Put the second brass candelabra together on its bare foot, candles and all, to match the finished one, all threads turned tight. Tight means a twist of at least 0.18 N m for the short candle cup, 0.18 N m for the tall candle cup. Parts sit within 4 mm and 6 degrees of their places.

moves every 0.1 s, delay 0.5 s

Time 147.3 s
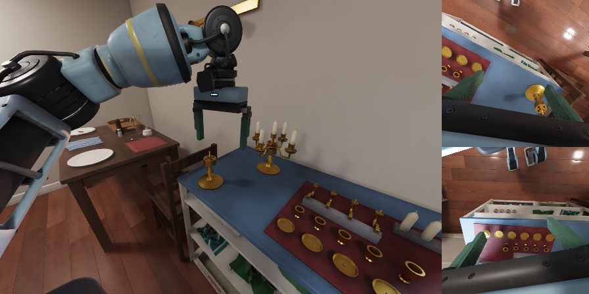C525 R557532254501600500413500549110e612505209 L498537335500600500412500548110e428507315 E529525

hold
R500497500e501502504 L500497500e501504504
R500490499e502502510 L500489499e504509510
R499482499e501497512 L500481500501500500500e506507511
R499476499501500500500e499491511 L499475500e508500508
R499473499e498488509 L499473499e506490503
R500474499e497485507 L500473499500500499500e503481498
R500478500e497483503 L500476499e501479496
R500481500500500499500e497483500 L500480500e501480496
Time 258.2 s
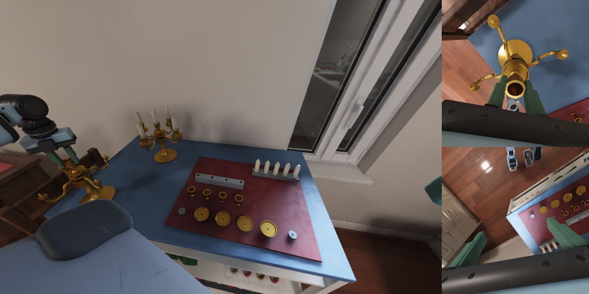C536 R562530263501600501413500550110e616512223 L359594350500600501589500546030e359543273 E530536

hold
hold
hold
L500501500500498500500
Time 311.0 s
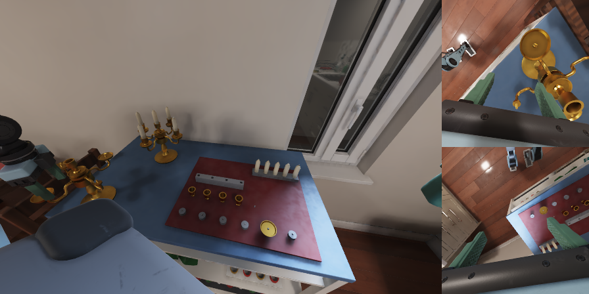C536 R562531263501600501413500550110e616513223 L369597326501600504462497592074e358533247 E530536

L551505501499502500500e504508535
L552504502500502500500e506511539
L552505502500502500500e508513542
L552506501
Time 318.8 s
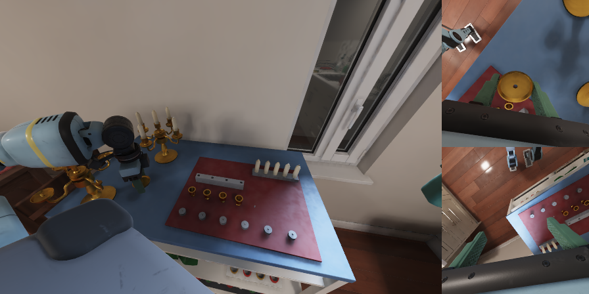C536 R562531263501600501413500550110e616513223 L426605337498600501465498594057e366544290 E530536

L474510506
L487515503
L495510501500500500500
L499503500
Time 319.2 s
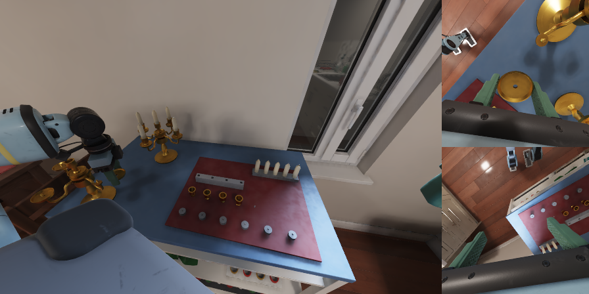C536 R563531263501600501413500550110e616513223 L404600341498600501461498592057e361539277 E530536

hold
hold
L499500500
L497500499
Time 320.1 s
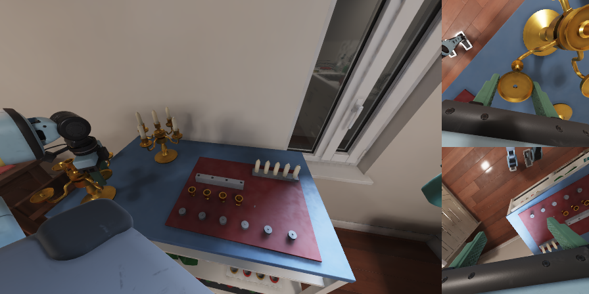C536 R562530263501600501413500550110e616512223 L391605343497600502460497591057e360537273 E530536

L496500497
L496500498
L496500498
L496501498
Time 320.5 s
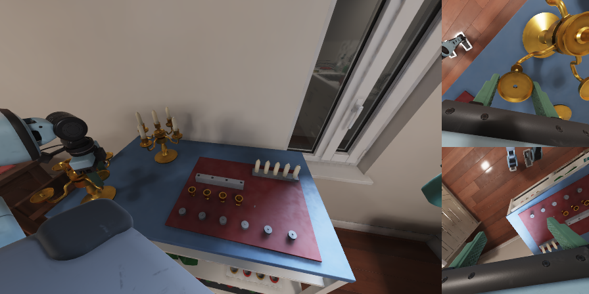C536 R562530263501600501413500550110e616513223 L389604342497600502460497591057e360537272 E530536

L496502498
L497503498
L499504499
L500504500
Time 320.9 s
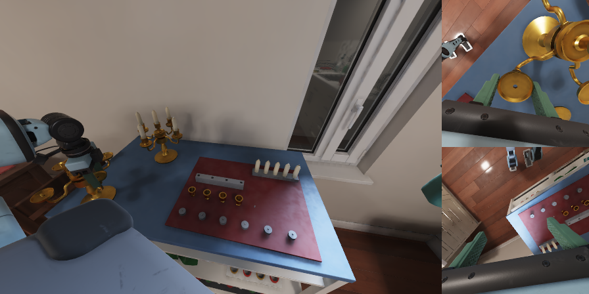C536 R562530263501600501413500550110e616512223 L387605341497600502460497591057e360536270 E530536

L500505500
L500505500
L500505500e500504502
L500505500
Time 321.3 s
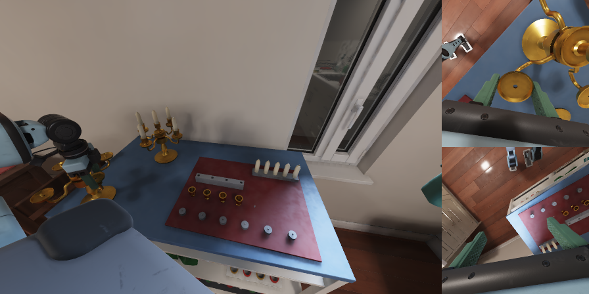C536 R562530263501600501413500550110e616512223 L385606340497600502460497591057e359536269 E530536

L500505501
L500504500
hold
hold
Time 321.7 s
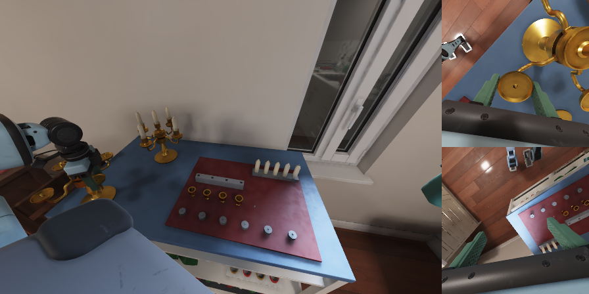C536 R562530263501600501413500550110e616513223 L385608340497600502460497591057e359536269 E530536

L500500500500500500512
hold
hold
hold
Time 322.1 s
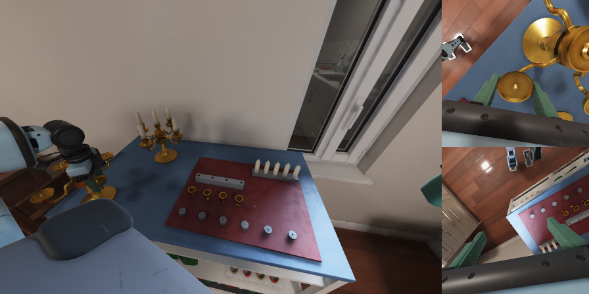C536 R562531263501600501413500550110e616513223 L385610340497600502460497591057e359537270 E530536

L500498500
L500489500
L501480500500499500482
L508476501500497500500
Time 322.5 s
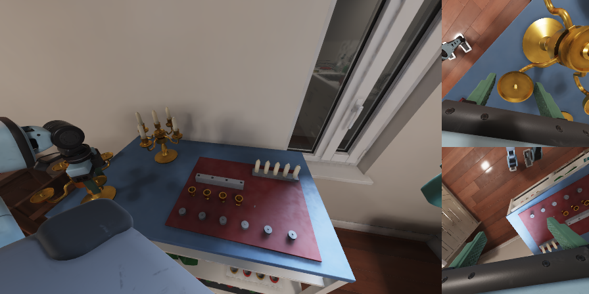C536 R563531263501600501413500550110e616513223 L385610340497600502460497591069e359537270 E530536

L517478503500495500500
L529487505499491500500
L540497507499487499500
L544506507500486499500
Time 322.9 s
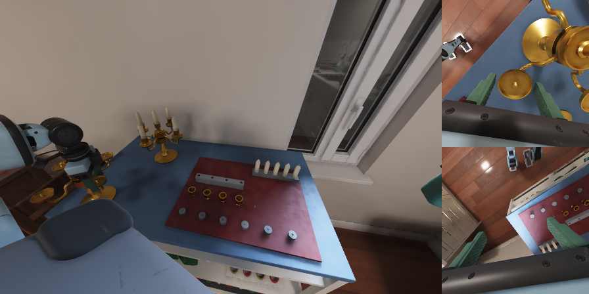C536 R563531263501600501413500550110e616513223 L385607340497600502460497591066e359536269 E530536

L543511507500486500500
L543515507500485499500
L543518507501483499500
L543519507500483499500
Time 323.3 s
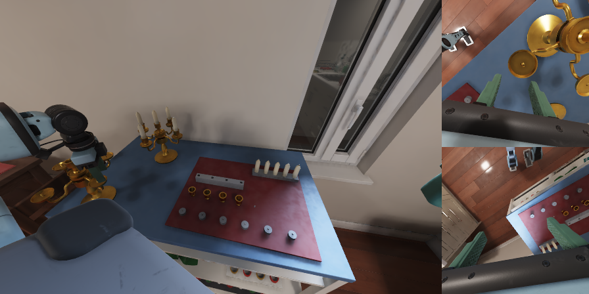C536 R563531263501600501413500550110e616513223 L395599342497600501450498586051e360537272 E530536

L544520507500484499500
L545521508500484499500
L545522508500484499500
L545522507500485500500
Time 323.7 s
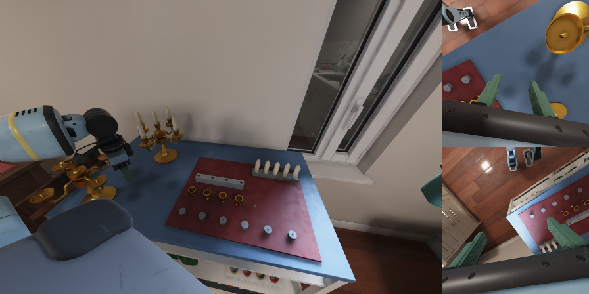C536 R562531263501600501413500550110e616513223 L414605345498600501432498573051e364541285 E530536

L545521507501485500500e528517529
L545521508501484499500e531517527
L544520508500484499500e531519524
L538521505500485499500
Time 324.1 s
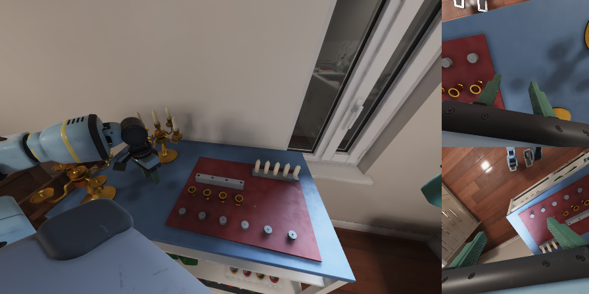C536 R562531263501600501413500550110e616513223 L434614348499600500416499554051e372550300 E530536

L531519505500488499500
L521518503500493499500
L513516502
L506509501
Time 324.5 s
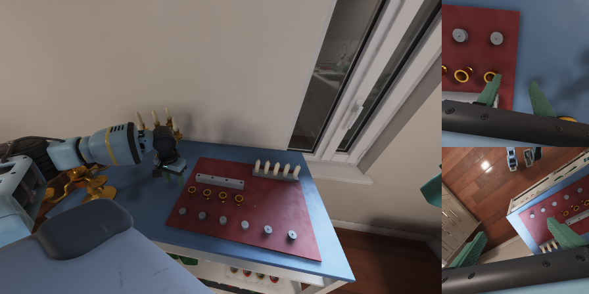C536 R563531263501600501413500550110e616513223 L454623352500600500405500532051e385559313 E530536

hold
hold
hold
L500508500501500501500
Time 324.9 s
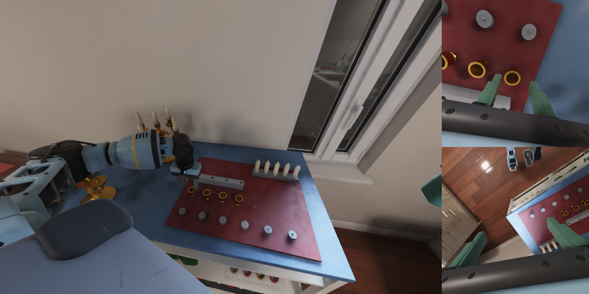C536 R562530263501600501413500550110e616512223 L466632354500600499402501518051e396566320 E530536

L500516501
L500518501
L500515501
L500509500
L500503500
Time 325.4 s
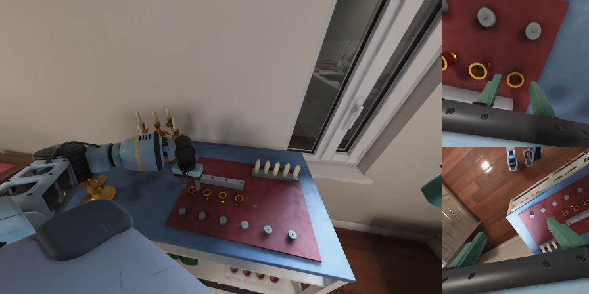C536 R562531263501600501413500550110e616513223 L467633354501600500402501518051e398567321 E530536

hold
L499500500500500500460
L499500500500500500460
L500500500500500500460
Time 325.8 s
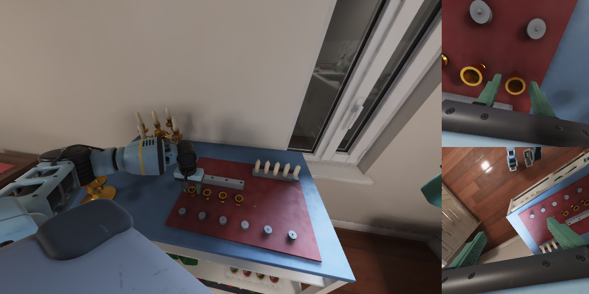C536 R562531263501600501413500550110e616513223 L467640354500600500402500518051e399570321 E530536

hold
hold
hold
L500489500
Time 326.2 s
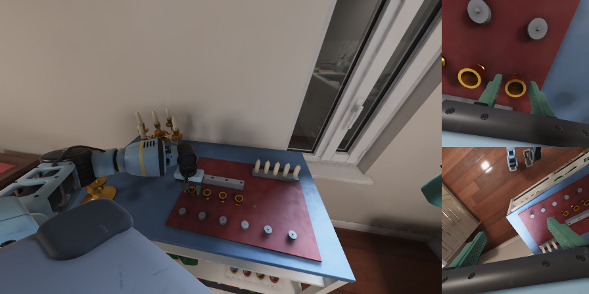C536 R562531263501600501413500550110e616513223 L467641354500600501402500518041e399570320 E530536

L499477500
L497469500
L493468499500499500500
L485469501500495500500
L476472502500490500500
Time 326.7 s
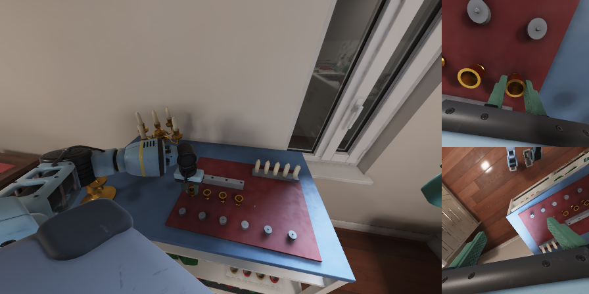C536 R563531263501600501413500550110e616513223 L467641354500600501402500518030e399570320 E530536

L466472502500487500500
L459472502500485500500
L457473502499484499500
L456474502499484499500
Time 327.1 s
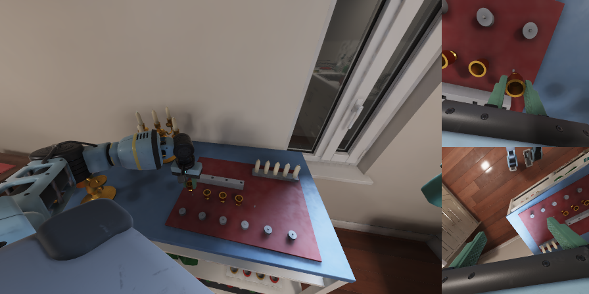C536 R562531263501600501413500550110e616513223 L465629354500600501402500517030e396566320 E530536

L456473502500485500500
L456473502500485500500
L456473503499485500500
L456473503499484500500
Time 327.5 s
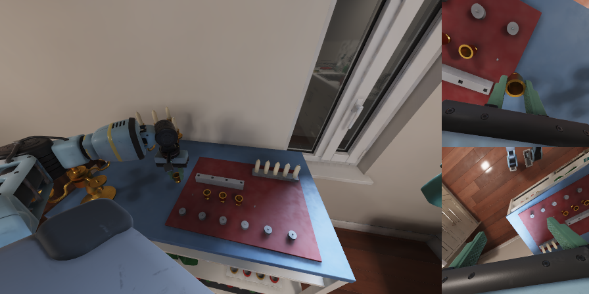C536 R562531263501600501413500550110e616513223 L451616355500600501400500499030e386559313 E530536

L456473502500484500500
L457474502500485500500
L456474503499485500500
L456473503499484500500e492496486
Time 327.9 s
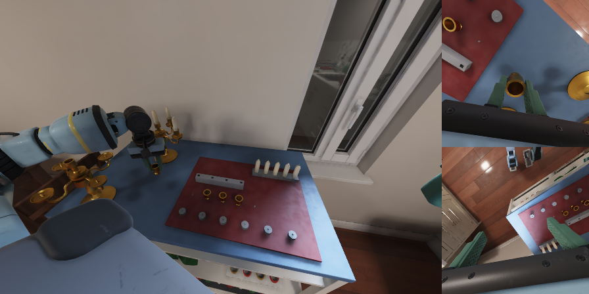C536 R562531263501600501413500550110e616513223 L432605356501600501403501475030e374551303 E530536

L456473503500484500500e493497486
L456474503500485500500e495497490
L455477502499485501500e496499491
L454481503500484501500
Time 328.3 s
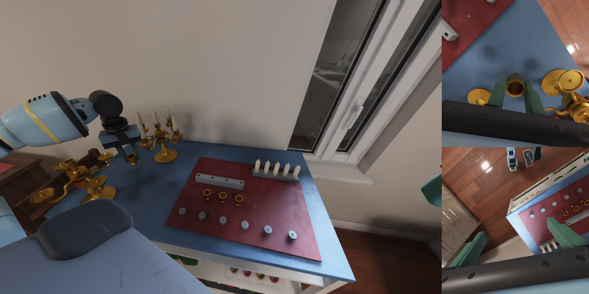C536 R563531263501600501413500550110e616513223 L412593357502600501412502453030e368545293 E530536

L452487503500483500500
L451492503499482500500
L451499503499482501500
L452504503500483501500
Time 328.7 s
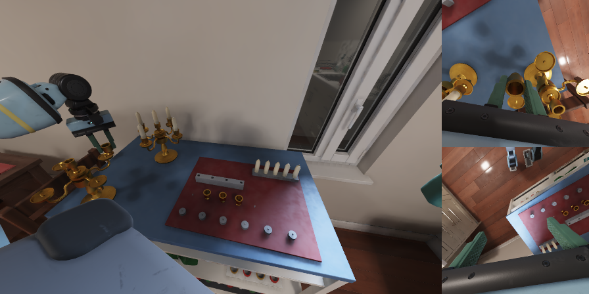C536 R563531263501600501413500550110e616513223 L393581358502600500425502434030e365543287 E530536

L451509503500483500500
L451514503500483500500
L453517504499483501500
L455517504499483501500
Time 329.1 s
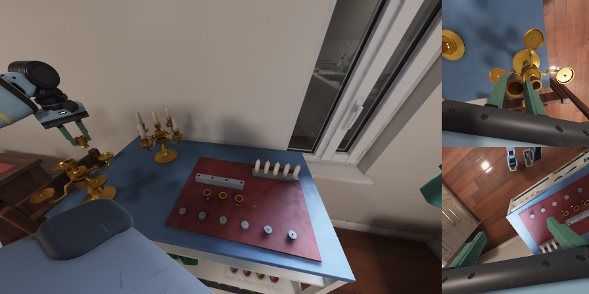C536 R563531263501600501413500550110e617513223 L372575359503600500445501416030e364542285 E530536

L464517503500486501500
L474518502500490501500
L484521502500494501500
L490524502
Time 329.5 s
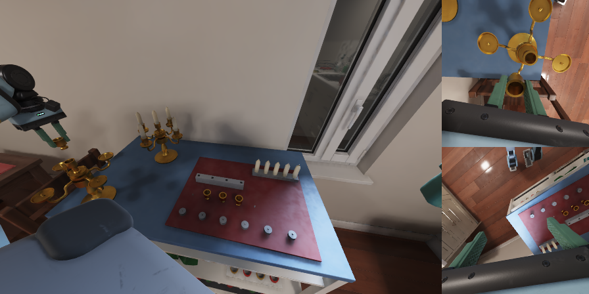C536 R563531263501600501413500550110e617513223 L350579360504600500469501405030e365542287 E530536

L495523501
L499519500
L500511500
hold
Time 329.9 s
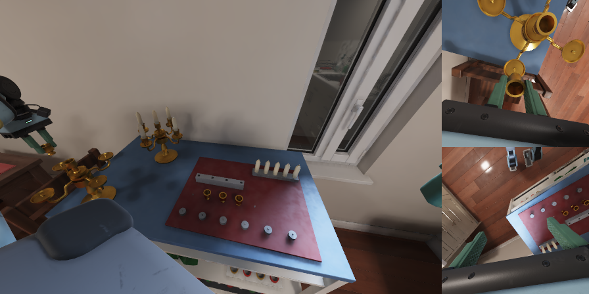C536 R563531263501600501413500550110e617513223 L334586360504600499490499401030e369545294 E530536

hold
hold
L505500500500501499500
L509501499
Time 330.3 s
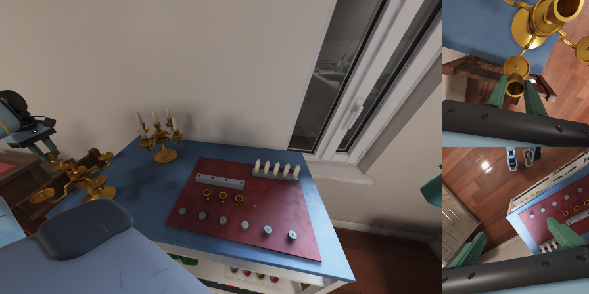C536 R563531263501600501413500550110e617513223 L331596361503600499492499400030e369546295 E530536

L507502498499501499500
L503503499
hold
hold
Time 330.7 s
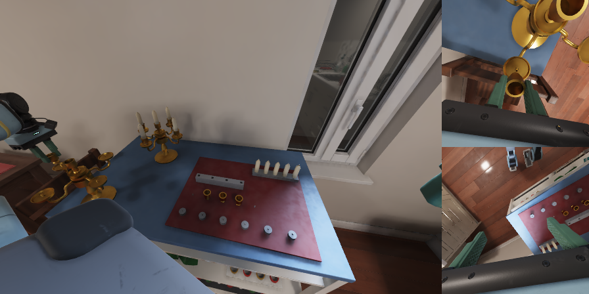C536 R563531263501600501413500550110e616513223 L331597361503600499492500400030e369546295 E530536

hold
hold
L500501499
L501502499
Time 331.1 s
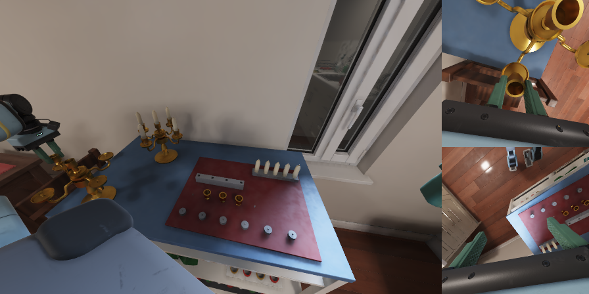C536 R563531263501600501413500550110e616513223 L334598360504600498490499400030e368545293 E530536

L500503499
L500504500
L500505500
L501505500
L500503500
hold
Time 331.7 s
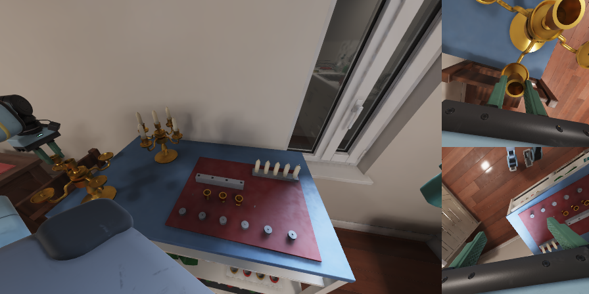C536 R563531263501600501413500550110e616513223 L334599360504600499490499400030e368545293 E530536

hold
hold
L501501500501522500500
L501501500502544499500
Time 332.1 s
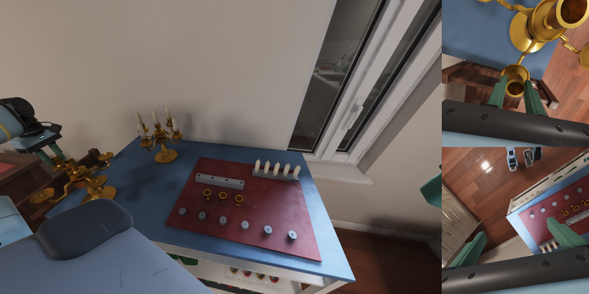C536 R563531263501600501413500550110e617513223 L334601360504600499490499400030e368545293 E530536

L501501500502552499500
L501501500502553499500
L501501500502553498500
L501501500502553498500
L501501500503552498500
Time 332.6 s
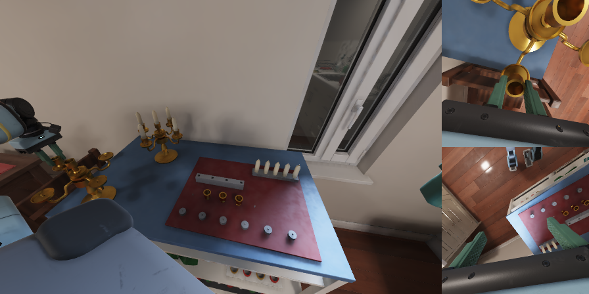C536 R563531263501600501413500550110e616513223 L334601360504600499478500403030e368545293 E530536

L501501500502552498500
L501501500502553498500
L501501500502553498500
L501501500502552498500
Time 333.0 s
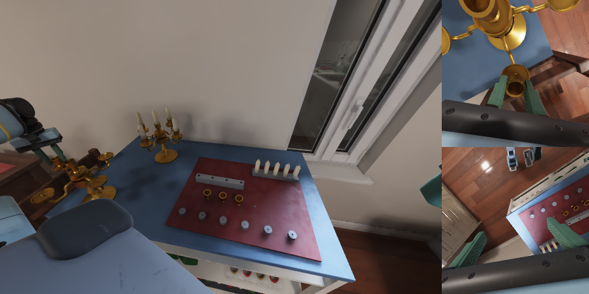C536 R563531263501600501413500550110e616513223 L334601360504600499415502447030e368545293 E530536

L501501500502552498500
L501501500502552498500e499504500
L501501499502552498500
L501501500501552498500
